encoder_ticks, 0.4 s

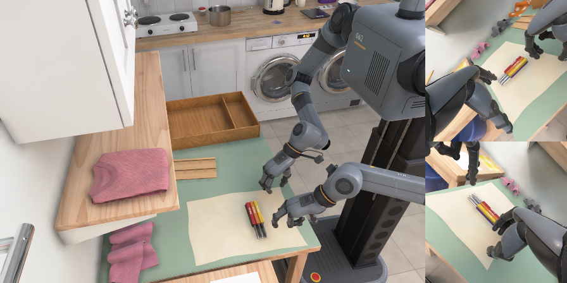R joints 19 27 -78 109 -13 -74 76, 381 48 883, 0 0 -100, 97 23 0, 38, tips 17 19 123, 26 74 124, 6 74 124, -13 40 67. L joints -25 45 -29 131 1 -53 37, 378 217 913, -1 0 -100, -98 17 1, 96, tips 17 13 122, 29 -106 123, 6 -107 125, -13 -40 67. Torso joints 806. Base. Camera 681 720 1699, -9 -76 -64, -99 16 -5
2265,2357,1158,3287,1904,1211,2913,38,17,19,123,26,74,124,6,74,124,-13,40,67,1762,2560,1716,3535,2065,1447,2474,96,17,13,122,29,-106,123,6,-107,125,-13,-40,67,806,0,0,2048

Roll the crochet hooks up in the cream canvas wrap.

2264,2355,1157,3280,1902,1217,2915,38,17,20,124,26,74,124,6,74,124,-13,40,67,1762,2555,1712,3522,2058,1457,2473,84,17,6,124,28,-100,125,6,-102,125,-13,-40,66,806,0,0,2048
